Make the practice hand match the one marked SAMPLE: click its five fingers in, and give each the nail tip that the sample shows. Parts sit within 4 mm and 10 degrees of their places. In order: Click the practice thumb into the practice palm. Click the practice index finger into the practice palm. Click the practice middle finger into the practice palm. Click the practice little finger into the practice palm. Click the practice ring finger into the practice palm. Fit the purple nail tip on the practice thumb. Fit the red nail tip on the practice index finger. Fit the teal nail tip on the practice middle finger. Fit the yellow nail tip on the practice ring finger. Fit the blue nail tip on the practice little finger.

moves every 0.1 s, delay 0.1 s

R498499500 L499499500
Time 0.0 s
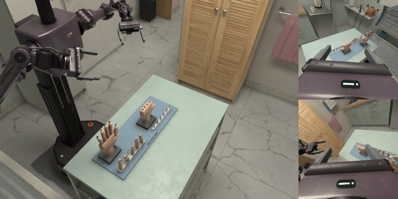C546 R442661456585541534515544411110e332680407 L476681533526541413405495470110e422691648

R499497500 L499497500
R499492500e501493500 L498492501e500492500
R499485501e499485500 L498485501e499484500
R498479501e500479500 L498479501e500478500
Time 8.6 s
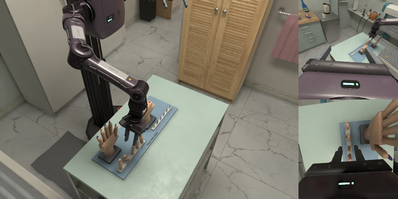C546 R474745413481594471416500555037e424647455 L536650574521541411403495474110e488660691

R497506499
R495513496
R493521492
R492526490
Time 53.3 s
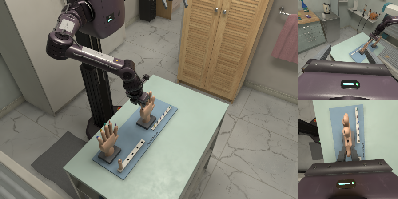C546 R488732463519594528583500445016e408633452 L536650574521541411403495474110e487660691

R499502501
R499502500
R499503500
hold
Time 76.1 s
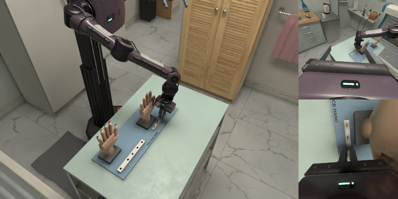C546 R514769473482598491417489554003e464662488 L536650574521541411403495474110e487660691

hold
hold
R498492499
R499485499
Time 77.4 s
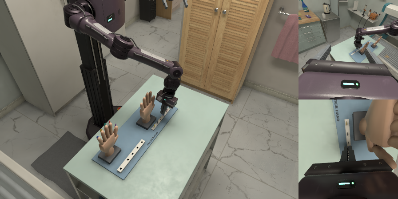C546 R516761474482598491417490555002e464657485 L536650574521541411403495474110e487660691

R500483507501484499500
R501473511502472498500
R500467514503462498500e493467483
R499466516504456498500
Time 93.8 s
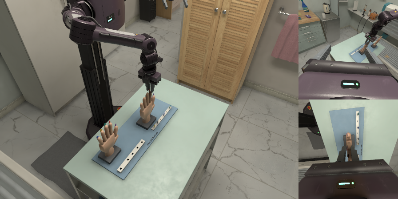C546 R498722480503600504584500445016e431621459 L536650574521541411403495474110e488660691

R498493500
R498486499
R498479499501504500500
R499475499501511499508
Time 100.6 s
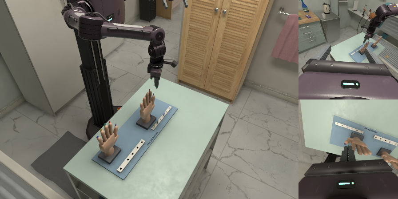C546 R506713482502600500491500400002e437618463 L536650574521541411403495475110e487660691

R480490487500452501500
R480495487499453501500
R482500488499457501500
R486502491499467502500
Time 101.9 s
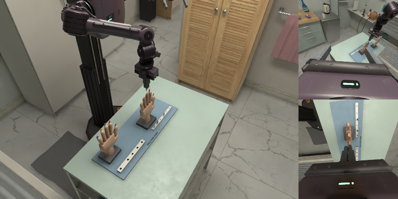C546 R493710474499600499584500445002e426612460 L536650574521541411403495475110e487660691

R498506500
R498509500
R499511500
R499509499
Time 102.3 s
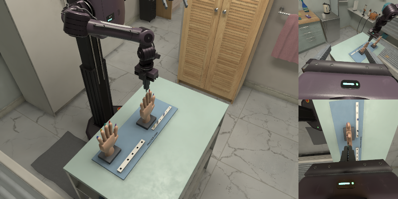C546 R493713474499600499584500445002e427614460 L536650574521541411403495474110e487660691

R499506499
R499504500
R499502500
R499502500
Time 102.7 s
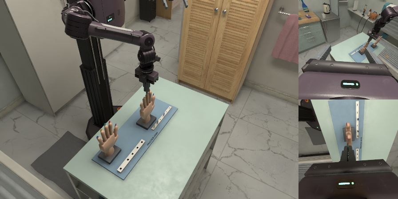C546 R494716474499600499584500445002e428615460 L536650574521541411403495474110e487660691

R499503500
hold
hold
hold
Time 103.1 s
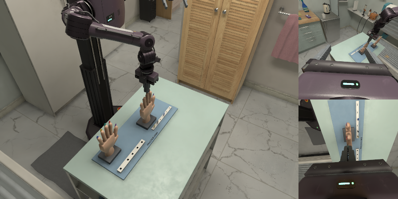C546 R494717474499600499584500445002e428616460 L536650574521541411403495474110e487660691

hold
hold
R499500500
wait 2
R499501500
R499503500e502506499
R499503500e502509498
R499502500500500500514e501507498
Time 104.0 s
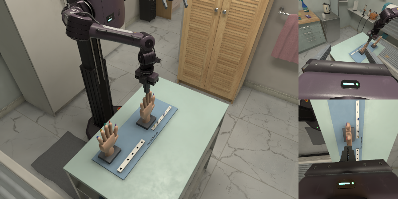C546 R494718474499600498584500445002e428618459 L536650574521541411403495474110e488660691

Re501504499
hold
hold
hold
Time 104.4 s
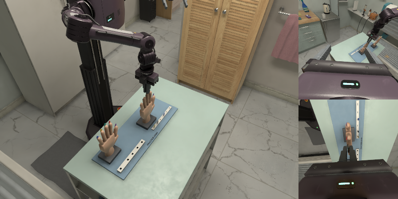C546 R494718474499600498584500445014e428618459 L536650574521541411403495474110e488660691

hold
hold
hold
hold
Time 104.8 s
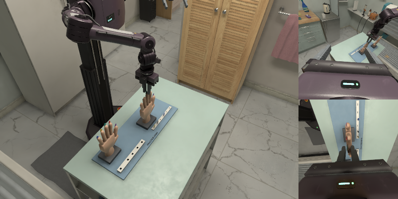C546 R494719474499600498584500445016e428619459 L536650574521541411403495474110e487660691

R499493500
R499486500
R499479501501504499500
R499475501501511499508
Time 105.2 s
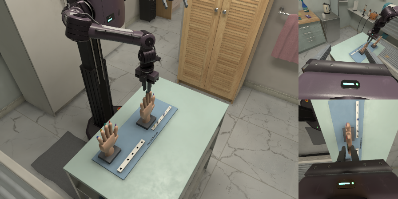C546 R494715474499600499583500445016e428617459 L536650574521541411403495474110e487660691

R500479500501524498500
R502489498501536497500
R504499494501544497500
R507506490500549497500
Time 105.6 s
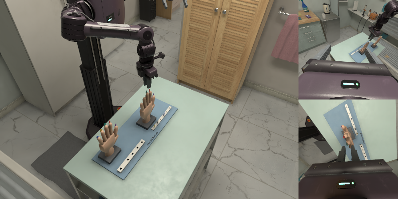C546 R495708473503600500545499411024e424618458 L536650574521541411403495475110e488660691

R510511486498551498500e511509501
R512515484498551500500e517509503
R514520482498550501500e524514505
R515524482498550501500e528514508
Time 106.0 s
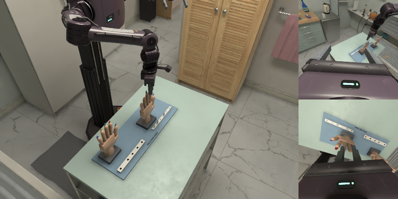C546 R500713467502600496479496402024e428621458 L536650574521541411403495474110e488660691

R514528482499551502500e530513511
R513531482500551502500e531520512
R510534485500550502500e527526511
R507537489500550502500
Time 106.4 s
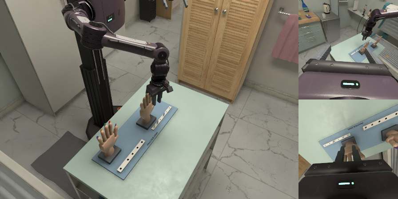C546 R507726459495600496417493445024e440628462 L536650574521541411403495474110e488660691

R503541492500550502500
R499544496500550501500
R494545500499547501500
R491542503499541501500
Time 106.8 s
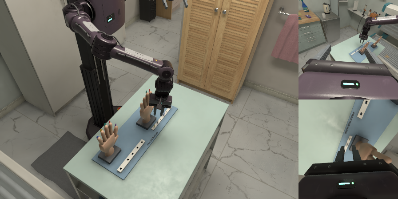C546 R508745456491600502402490518024e448643466 L536650574521541411403495474110e487660691

R491532504500529500500
R492520503500518500500
R495508502500509500500
R498502501
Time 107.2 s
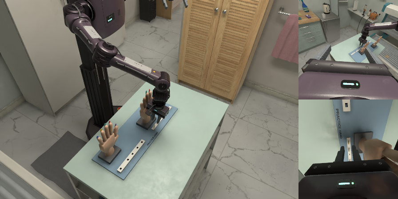C546 R505758458491599506417489555024e447654467 L536650574521541411403495474110e487660691

hold
hold
R498505501
R497513501
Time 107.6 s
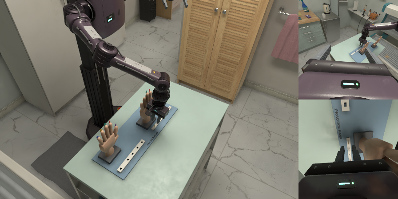C546 R506758458491599506417489555024e447654467 L536650574521541411403495474110e487660691

R496519501
R496521502
R496518501
R497512501
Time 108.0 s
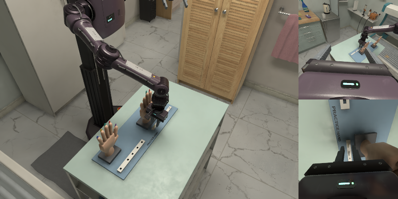C546 R504768458491599506417489554024e449660471 L536650574521541411403495474110e487660691

R498505501
hold
hold
R498499500499499500476
hold
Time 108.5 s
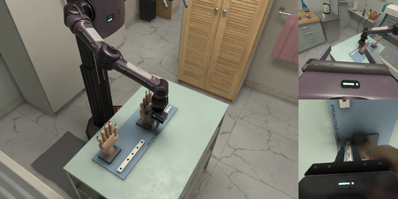C546 R504769458491599506417489554024e449661471 L536650574521541411403495475110e487660691

R499499500500500500500
hold
hold
hold
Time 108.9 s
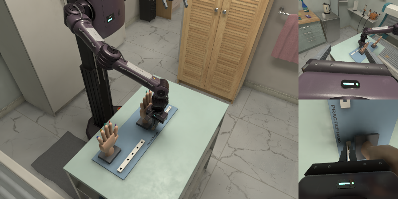C546 R504769458491599505416489554002e449661471 L536650574521541411403495474110e487660691

hold
hold
R499493500
R499486499
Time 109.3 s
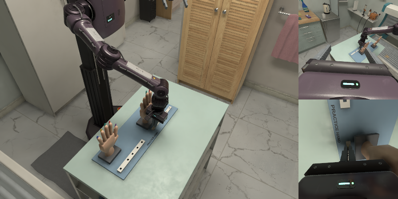C546 R504769458491599505417489554002e449661471 L536650574521541411403495474110e487660691

R500482498
R501482499
R499486500
R498493501
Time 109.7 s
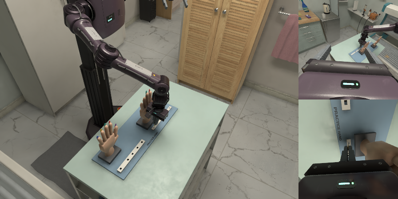C546 R505762458491599505416490554002e448656468 L536650574521541411403495475110e487660691

hold
hold
R498499500
hold
R498498500500499499500
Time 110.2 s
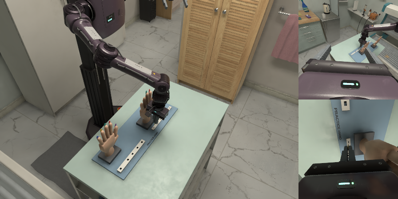C546 R505761458491599505416489554002e448656468 L536650574521541411403495474110e487660691

R499491497500493500500
R501482492499485500500
R502470487497472500500e504476498
R500459483497461500500e500466495
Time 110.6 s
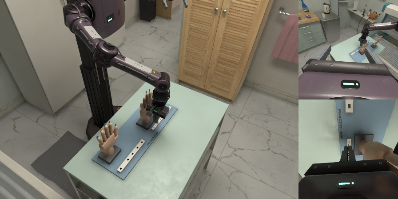C546 R506757456491599504411490544002e448653468 L536650574521541411403495475110e487660691

R497453485497455499500e491462490
R492454490498453498500
R487457495499452498500
R484459500500452499500
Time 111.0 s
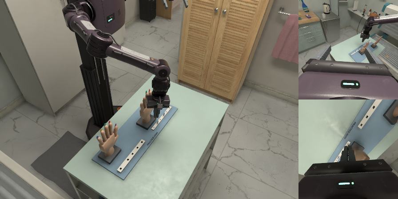C546 R504736450495600493404493472002e439633461 L536650574521541411403495475110e487660691

R482463505501452499500
R481467509501452499500
R482471511501452498500e470478494
R484474512502452498500e472481496
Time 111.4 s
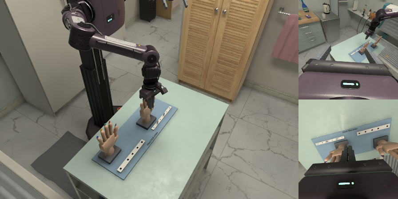C546 R498722452502600492440494420002e428625457 L536650574521541411403495475110e488660691

R486478514502452499500e477486498
R487483514502452499500e482491499
R490488515502452500500e488499498
R492492516502452500500
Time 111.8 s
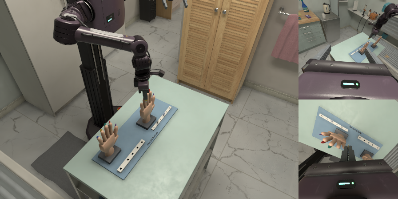C546 R492712458508600498510497400002e416618456 L536650574521541411403495475110e488660691

R493498517501454501500
R494500517500457501500
R496501513500467501500
R497501508500479501500
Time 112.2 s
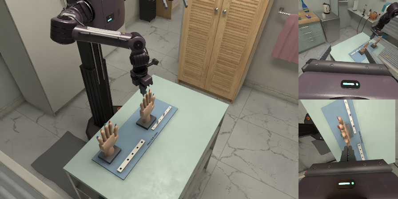C546 R489710465506600505571499430002e414617456 L536650574521541411403495474110e488660691

R498501504500490501500
hold
hold
hold
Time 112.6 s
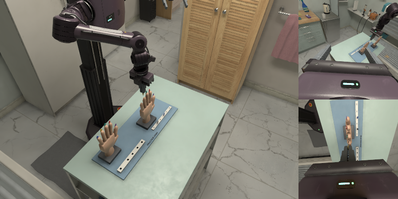C546 R489711467504600506584500445002e416616456 L536650574521541411403495474110e487660691

R498501501
R498503501
R499505501
R499507501
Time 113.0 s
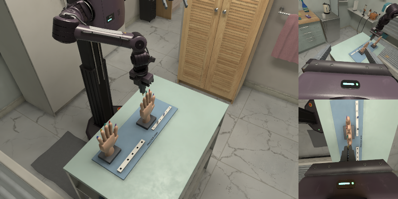C546 R489712467504600506584500445002e416617456 L536650574521541411403495474110e487660691

R499509501e503509498
R499510501e502512497
R500509500
R500506500
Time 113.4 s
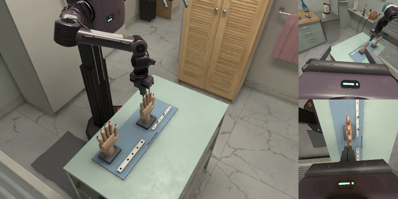C546 R489717467504600506584500445002e417621455 L536650574521541411403495474110e488660691

R500504500
R499503500
R499502500
R499502500
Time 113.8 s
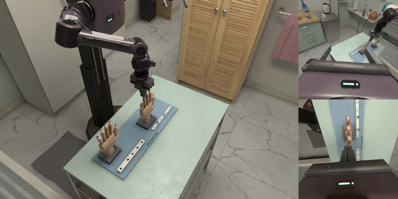C546 R489718467504600506584500445002e418621455 L536650574521541411403495474110e488660691

hold
hold
hold
R499501501
R499503501
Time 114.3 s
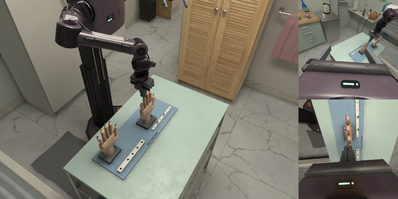C546 R489719467504600506584500445002e418622455 L536650574521541411403495474110e488660691

R498503500
R498502500500500500514
hold
hold
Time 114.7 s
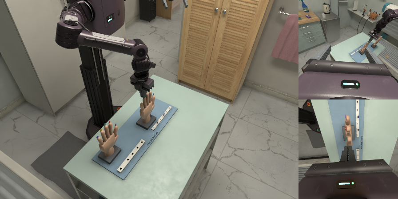C546 R489720467504600506584500445006e418622455 L536650574521541411403495474110e488660691

hold
hold
hold
R499493500
R498486499
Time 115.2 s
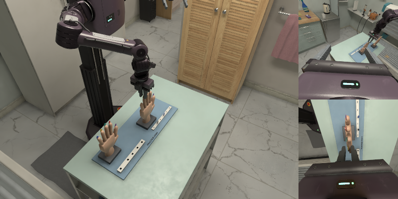C546 R489720467504600506584500445016e418622455 L536650574521541411403495474110e488660691

R499477499500505499500
R500472499501512498508
R502475499502524498500
R506483499501536498500
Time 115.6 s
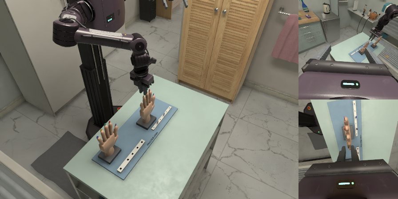C546 R490710467507600506576499434016e414620455 L536650574521541411403495475110e487660691

R510494498499544499500e507500501
R512504499498549501500e516501502
R515511500498551503500e529504505
R516516501498551505500e538507508
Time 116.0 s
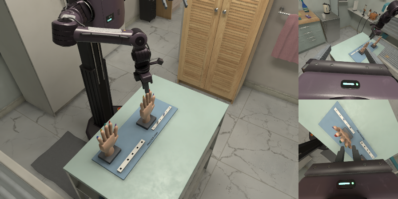C546 R494709466508600499517498401024e420621456 L536650574521541411403495474110e488660691

R516520503500551507500e544504513
R516524505501551507500e546507516
R517527506502550507500
R517531508503551506500e538522516
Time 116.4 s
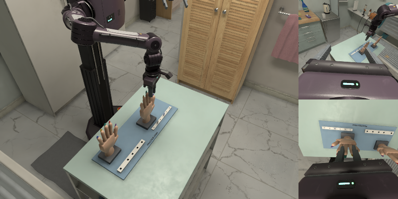C546 R502717467497600497451496413024e434623460 L536650574521541411403495474110e488660691

R518534509504551505500e534524517
R519536510504551504500
R518540512505551503500
R517544514506550501500
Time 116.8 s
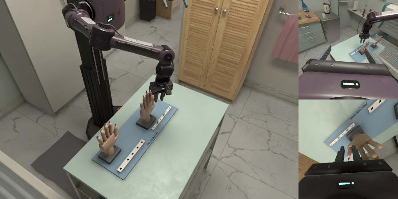C546 R510732471490599508404493472024e448634467 L536650574521541411403495474110e487660691

R514545513507546500500
R510543512508541499500
R506533509507530498500
R503520505504519498500
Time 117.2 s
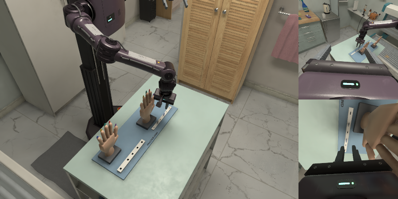C546 R518752477499597524409490539024e450652469 L536650574521541411403495474110e487660691

R501508502502509498500
R499502501
hold
hold
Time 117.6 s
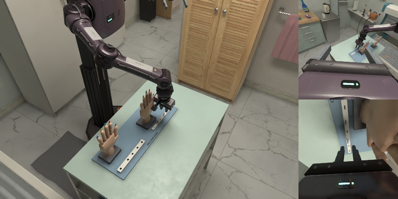C546 R519758479506596527417490555024e448657469 L536650574521541411403495474110e487660691

R499505502
R499513504
R499519506
R500520506
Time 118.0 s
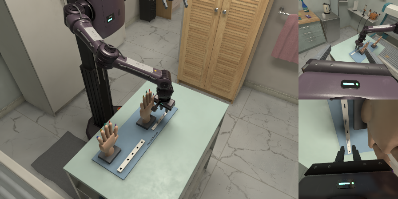C546 R519762480506596527417490554024e449660471 L536650574521541411403495474110e487660691

R500517505
R499511503
R498505501
hold
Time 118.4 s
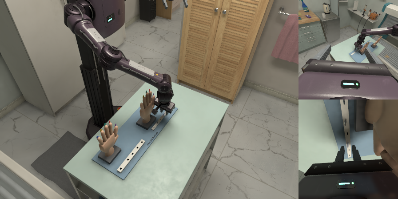C546 R519768482506596527417489554024e451663474 L536650574521541411403495474110e487660691

R499499500
R499499500500500500476
hold
hold
